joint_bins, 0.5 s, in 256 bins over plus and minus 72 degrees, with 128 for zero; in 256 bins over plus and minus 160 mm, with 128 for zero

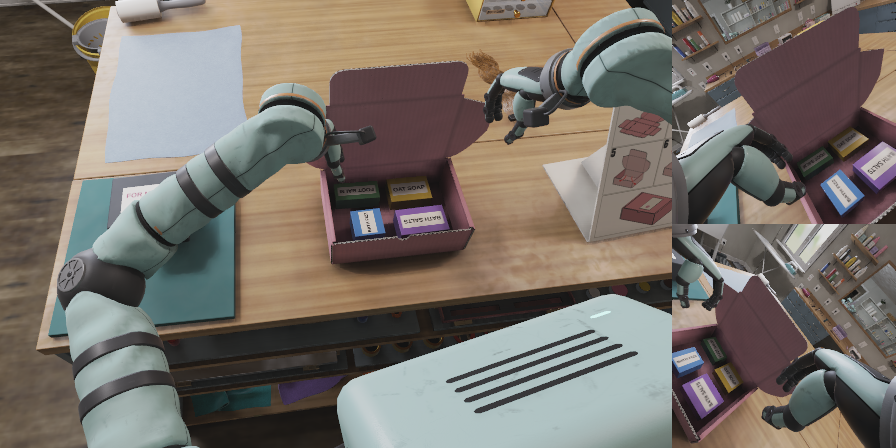R joints 111 76 -73 108 114 -88 74, 529 -184 1140, -1 0 -100, 98 22 -1, 30, tips 13 18 104, 18 61 105, 4 60 105. L joints 83 43 -44 98 97 -106 106, 559 39 1049, -12 -32 -94, -99 1 12, 28, tips 13 -18 105, 18 -59 105, 3 -59 106. Torso joints 212. Base. Camera 105 112 1606, 53 -8 -84, -13 -99 1

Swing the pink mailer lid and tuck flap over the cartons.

142 95 120 98 125 120 144 95 128 128 128 128 128 128 128 128 128 127 131 139 115 140 136 120 82 128 128 128 128 129 128 128 128 128 128 128 128 128
